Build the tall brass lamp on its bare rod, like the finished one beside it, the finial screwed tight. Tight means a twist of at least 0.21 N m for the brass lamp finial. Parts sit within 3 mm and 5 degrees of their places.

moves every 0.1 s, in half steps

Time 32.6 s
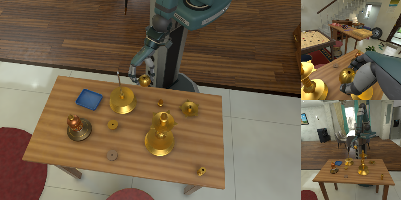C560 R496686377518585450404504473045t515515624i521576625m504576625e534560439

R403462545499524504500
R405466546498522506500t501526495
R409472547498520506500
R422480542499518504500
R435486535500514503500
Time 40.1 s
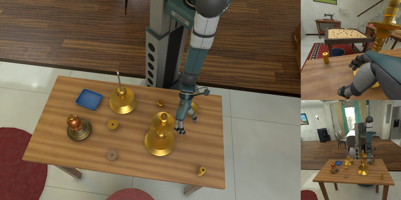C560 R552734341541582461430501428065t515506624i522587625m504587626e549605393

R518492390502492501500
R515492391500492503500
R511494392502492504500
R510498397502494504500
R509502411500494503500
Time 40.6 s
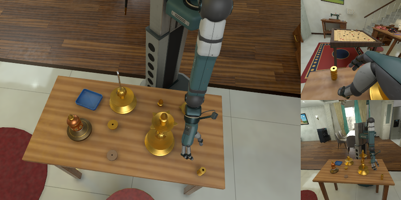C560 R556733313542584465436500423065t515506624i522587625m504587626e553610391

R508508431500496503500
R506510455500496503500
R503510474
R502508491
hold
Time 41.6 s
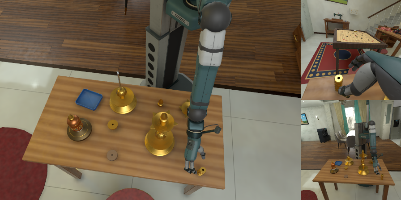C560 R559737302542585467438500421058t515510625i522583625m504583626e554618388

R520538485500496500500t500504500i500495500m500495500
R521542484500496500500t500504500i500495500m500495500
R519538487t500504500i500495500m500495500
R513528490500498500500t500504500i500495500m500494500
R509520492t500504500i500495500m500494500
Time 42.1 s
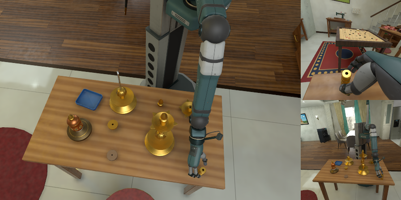C560 R564746298543585469441500420046t515515625i522576625m504576626e557629387

Rt500504500i500495500m500494500
Rt500504500i500495500m500494500
Rt500504500i500495500m500494500
Rt500505500i500495500m500494500
Rt500505500i500495500m500494500
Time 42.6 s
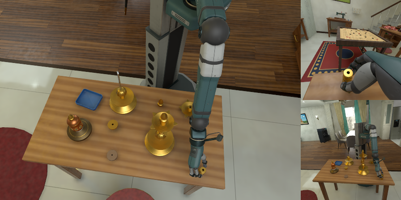C560 R564747298543585469441500419031t516521625i521568625m504567626e557630387

Rt499505500i500495500m500494500
Rt499505500i500495500m500494500
Rt500505500i500495500m500494500
Rt500506500i500495500m500499500
Rt500501500i500499500m500498499
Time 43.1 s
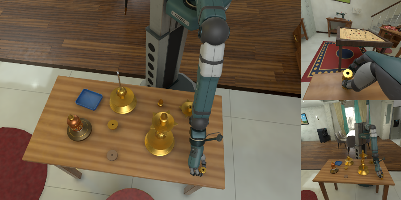C560 R564747298543585469441500419019t515527625i522562626m504560626e557630387

Rt501508498i499495498m500496498
Rt501514495i499491496m501493497
Rm501495498
Rt501515496i499490497m500494498
R500498500m500494498
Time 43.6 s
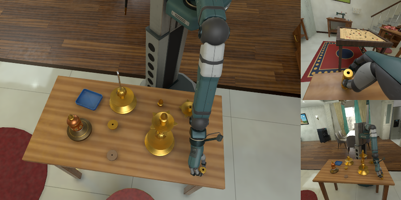C560 R564747298543585469441500419016t515528624i521561625m504559625e557630387

R500490500t501514497
R500480500
R499460504t502515496i500490497
R497440513t502517495i500489496m501493497
R488420527500500503500t502519494i500488496
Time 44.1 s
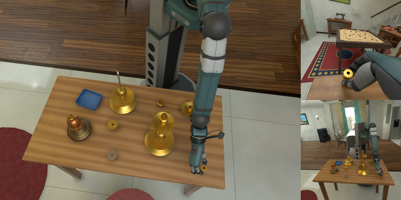C560 R564740299543585469441500419016t515528624i521561625m504559626e557623387

R483410540t502520494i499487496m500492497
R479406550500502503500
R480406556500502503500t503520494i499487495m500492496
R477408559502502504500
R476410561
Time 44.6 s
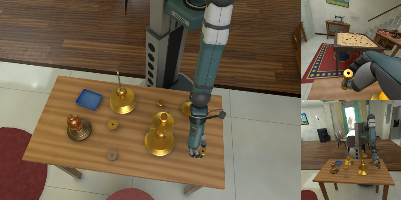C560 R558717311540586468440498420016t514528624i521560625m504558626e554597396

R475412562502502504500
R472414562502502504500
R471414564502504504500
R468416564502504504500
R465418564502506504500
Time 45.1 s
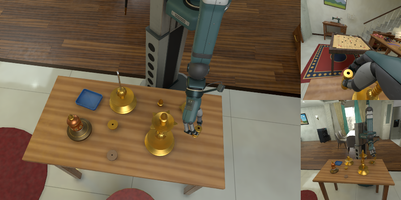C560 R550695327536587467438497422016t514528624i521560625m504559626e552575412

R459420565503508503500
R454422566503508503500
R448426566503510503500
R441436565503512503500
R431446565503516503500
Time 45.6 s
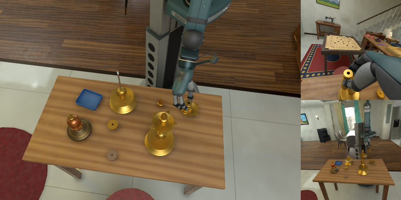C560 R538676344531589466431496427016t514528624i521560625m504559626e550559434

R421456564502520501500
R414466564500522500500
R409478563501526498500
R405486562501528498500
R402492562500530497500
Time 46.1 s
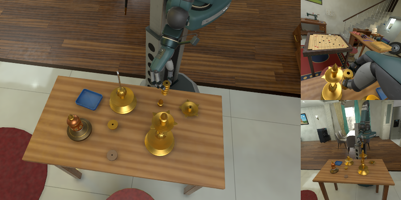C560 R516668360524589461418497443016t514528624i521560625m504559626e548554448

R403496565498530499500
R403498565497532497500
R403500565497532497500
R401504566497534497500
R401506566497534497500
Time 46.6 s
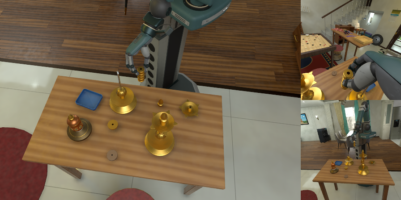C560 R495668374515587454406498465016t514528624i521560625m504559626e543553453

R405506565497532497500
R411506561497530497500
R424508554496526499500
R437510544497520500500t504520494
R456510531498514499500
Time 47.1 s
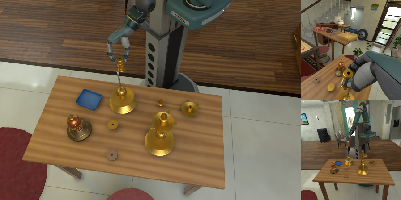C560 R472670388504585448400500491016t514528624i521560625m504559626e537555453

R473510520498508499500
hold
hold
R497498503500500500500
hold
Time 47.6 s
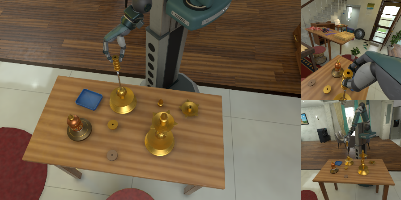C560 R469672391503585447400500495016t515528624i521560625m504558626e535555453

hold
hold
R500506500503498500500
R500514500506496499500
R498520499506496499500
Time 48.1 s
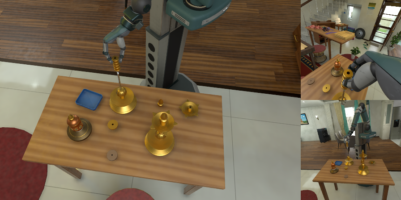C560 R469674391504586449400501494016t515528624i521560625m504558626e534556452

R501522498506496499500
R501520498
R500520500
R500522500
R502528501
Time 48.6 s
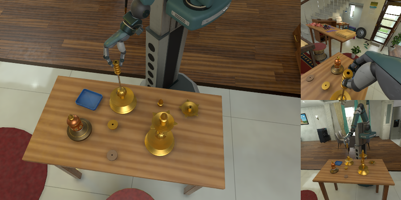C560 R469680391505587451400501492016t515528624i521560625m504559626e529558449

R500544500
R500560500
R500580500
R500594500
R502596501
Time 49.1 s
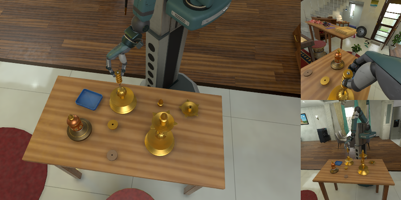C560 R468696391505587451400501492016t515528624i521560625m504559626e517568439

R502590501
R502572501
R502554501
R500534500
R502520501
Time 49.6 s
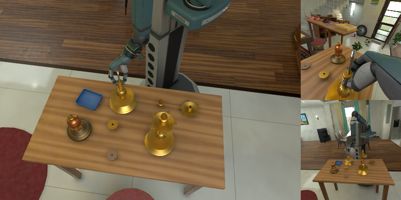C560 R468714391505587451400501492016t515528624i521560625m504559626e506582431

R500508500
hold
hold
Rt502515496i499491497m500494498
Rt501505499i500497499m500498499
Rt500499500i500501500m500501500
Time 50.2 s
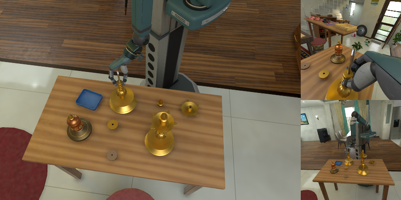C560 R468715391505587451400501492016t515528624i521561625m504558626e505583430

Rt500497500i500503500m500504500
Rt500495500i500505500m500506500
Rt500484500i500517500m500515500
Rt500475500i500526500m500527500
Rt500475500i500528500m500531500
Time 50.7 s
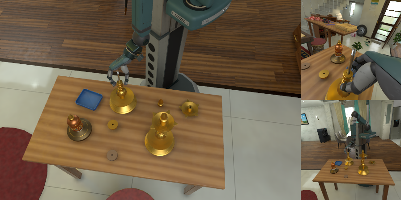C560 R469715391505587451400501492047t515513625i521577626m504574626e505583430

Rt500485499
hold
hold
hold
hold
R501494506
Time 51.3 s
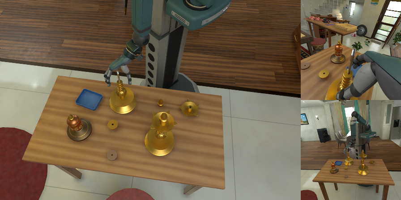C560 R468715391505587451400501492082t515498624i522596626m504596626e505583430

R500488513500502500500
R498474524502504501500
R497460532503502503500
R499446523509492508500
R501442506517478514500
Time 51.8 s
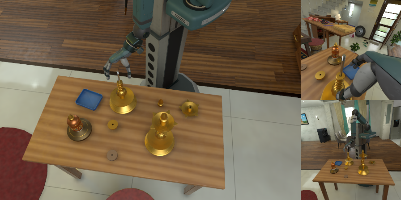C560 R468708396503588452400499493082t515498624i521596626m504596626e509576436

R504446480525462520500
R509456458530452527500
R516470443530446530500
R523488434527444533500
R530508429526444534500
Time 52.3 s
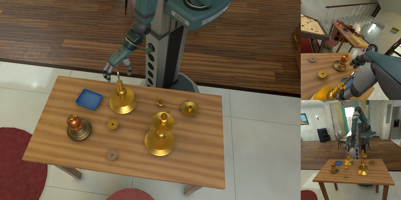C560 R470698388496596474412484455082t515498624i521596626m504596626e518569436

R534526427525444536500
R531544425523444538500
R528560425523446538500
R519576427526446537500
R510590431529448537500
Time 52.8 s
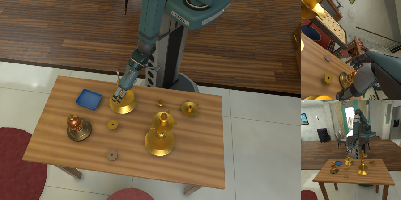C560 R476710369470595490458477412082t515498624i521596626m504596626e517581421

R499600435530452535500
R490604443530456533500
R483598452527464527500
R479586462521472522500
R479570475516480516500
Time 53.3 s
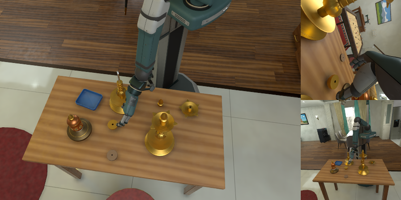C560 R472734355447585497496494400082t515498624i521596626m504596626e512605407

R481556485511486512500
R485538490
R489524494502498501500
R494510498500500500500
hold
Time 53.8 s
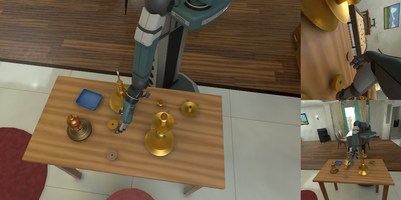C560 R468744353443582499503500400082t515498624i521596626m504596626e510614405

hold
hold
R494508501t500507501i500496500m501496500
R489516501500502500500
R480530502t500506500i500496500m500495500
R474538500500504500500t500503500i500496500m500495500
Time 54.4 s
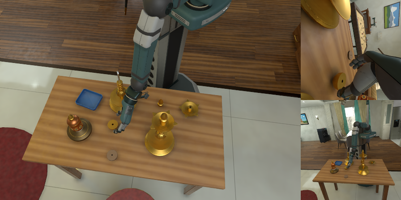C560 R466747353443582499501500400073t515504625i521592626m504592626e509618405

R474540500500504500500t500503500i500496500m500495500
R476536501500504500500t500504500i500496500m500495500
R482528500i500496500m500495500
R487518500500502500500t500503500i500496500m500495500
R493508499t500503500i500495500m500495500
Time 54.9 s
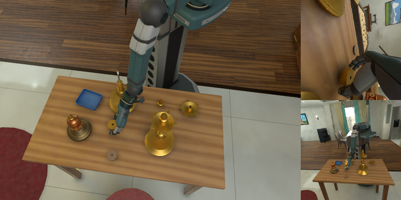C560 R460755353443582501499500400061t515509625i521586626m504585626e506627405

Rt500504500i500495500m500495500
Ri500495500m500495500
R502500501t500504500i500495500m500495500
Rt500504500i500495500m500494500
Rt500504500i500495500m500494500
